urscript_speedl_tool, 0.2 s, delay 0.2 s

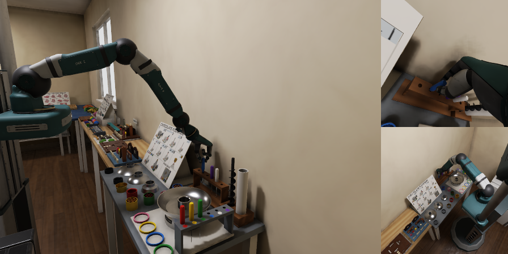R 63 396 1037, 0 100 0, 95 0 30, 3, tips 15 33 124, 16 59 125, 7 44 66. Base. Camera 564, 0 22 98, 100 0 0

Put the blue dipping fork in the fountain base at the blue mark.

speedl(in_tool([-0.001, -0.002, -0.214, 0.00, 0.00, 0.00]), a=5)
rq_move(255)
set_thumb([0.000, 0.000, 0.000])
set_index([0.000, 0.000, 0.000])
set_middle([0.000, 0.005, -0.001])
set_base([0.000, 0.000, 0.00])
